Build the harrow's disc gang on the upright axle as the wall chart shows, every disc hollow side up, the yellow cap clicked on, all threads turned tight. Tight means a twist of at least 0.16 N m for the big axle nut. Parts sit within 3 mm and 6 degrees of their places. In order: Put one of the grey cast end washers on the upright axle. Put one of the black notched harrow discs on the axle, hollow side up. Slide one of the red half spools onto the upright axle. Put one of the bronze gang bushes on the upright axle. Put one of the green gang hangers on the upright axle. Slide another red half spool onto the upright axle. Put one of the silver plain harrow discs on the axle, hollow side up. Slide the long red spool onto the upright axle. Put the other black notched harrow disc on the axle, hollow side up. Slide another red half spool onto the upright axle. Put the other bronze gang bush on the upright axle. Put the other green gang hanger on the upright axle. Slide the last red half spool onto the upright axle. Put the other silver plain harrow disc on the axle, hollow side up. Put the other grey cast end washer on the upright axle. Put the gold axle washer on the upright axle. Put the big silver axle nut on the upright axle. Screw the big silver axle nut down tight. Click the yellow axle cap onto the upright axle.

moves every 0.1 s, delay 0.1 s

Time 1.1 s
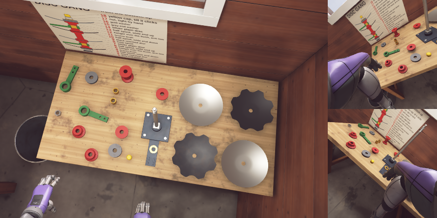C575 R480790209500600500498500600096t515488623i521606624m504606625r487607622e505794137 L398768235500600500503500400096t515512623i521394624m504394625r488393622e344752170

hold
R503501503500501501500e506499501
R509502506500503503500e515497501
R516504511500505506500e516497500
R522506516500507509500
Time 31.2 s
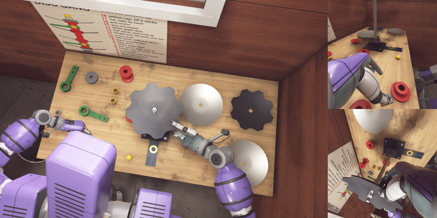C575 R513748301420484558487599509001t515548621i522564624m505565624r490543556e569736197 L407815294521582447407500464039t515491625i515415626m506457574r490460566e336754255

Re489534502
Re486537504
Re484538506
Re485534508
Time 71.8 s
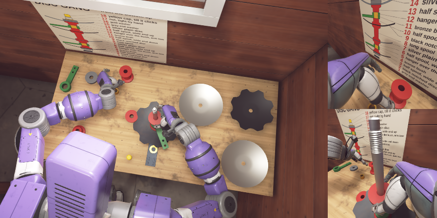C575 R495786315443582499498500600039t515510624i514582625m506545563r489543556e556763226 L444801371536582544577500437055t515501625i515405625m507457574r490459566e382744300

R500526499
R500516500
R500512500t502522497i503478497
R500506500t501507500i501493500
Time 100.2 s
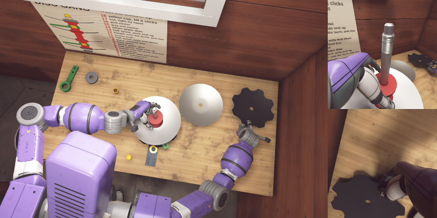C575 R611825320535542584484591461000t515550621i523563625m505562623r490540559e551767235 L494779315554582481467500405056t515501625i515405626m507456573r490460565e384737303

R499498499503500499500 L496496501
R499495499507500497500 L491490503
R499493499511500496500r500501499e493514483 L482483506t500496500i500504500
R499491499515500494500e487519481 L473477510t500491500i500510500e473479497
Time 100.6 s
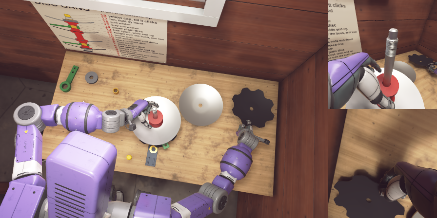C575 R610824320536536586486593467000t515550621i523563625m505562623r490541557e551768232 L491776316554582481467500405055t515501625i515405626m507456574r490460566e382736303

R499490499516500493500e484520482 L463480511500501500500t500490500e464479492
R500488499517500492500m500487495r500501499e483519485 L454488511500503500500t500495500r500500499e456483485
R499485499518499492500e484516485 L450502509500506500500t500501500i500500499r500499500e453489479
R497480499518498493500 L451514506500509500500t500498500i500501500r500500501e457494476
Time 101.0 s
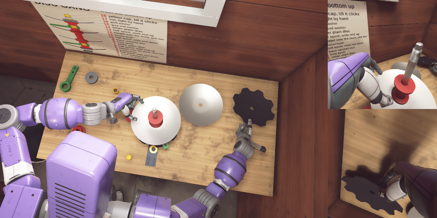C575 R610820320537512592495599489001t516547622i523563625m505563624r490542556e544776225 L474769321554582480465500406041t515492625i515415626m507456574r490460566e366728299

R492473498516494494500 L452522503499510500500t500491500i501509500m500500499r500500499e461495475
R483466495511489496500 L452526501499511500500t500501499i500501500m500500501r500501500e467494476
R477457494508485497500 L451527501500511500500t500499500i500502500
R473454494506482498500 L451526501500511500500t500503500i500496500r500500501
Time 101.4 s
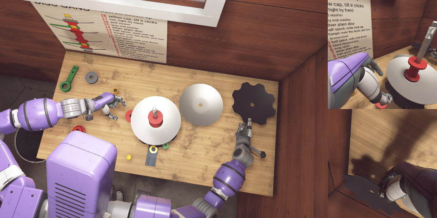C575 R605807318527494596501600506001t516547622i523563625m506563624r490543555e542779216 L453779322550582471451499413037t515490625i515419625m507456574r490460566e349725288

R472453495504481499500 L452526502500511500500
R473454496503481500500 L453526502500511500500i500498500
R472453495504481500500 L451527501500512500500
R473453495504481499500 L452526500500512500500
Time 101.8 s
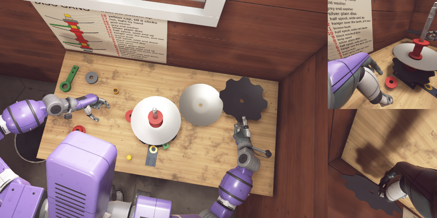C575 R592788316500492600499600508001t516547622i523563625m506563624r490543555e548774206 L431791323545582464438500422040t515491625i515416625m507456575r490460566e340727278

R473454495504481500500 L453526500500512500500
R473454496504481501500 L452527501500512500500
R473454496504481501500 L452526502500511500500e500509497
R473455496504481500500 L454526501501511500500e503508501
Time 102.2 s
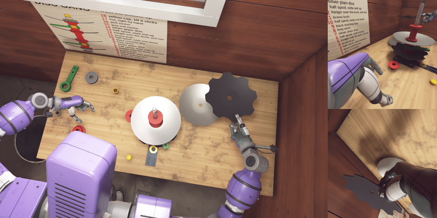C575 R577767313470490595496599510001t516547622i523563625m506563624r490543555e555766203 L407804323538582456424500435040t515491625i515416625m507456575r490460566e337734272

R472453495504481501500 L456525501501511500500
R473454496504482502500 L461522501500509500500
R473454496503482502500 L468518500500507501500
R473455496503481502500t502526484i499483494 L478512500500505501500
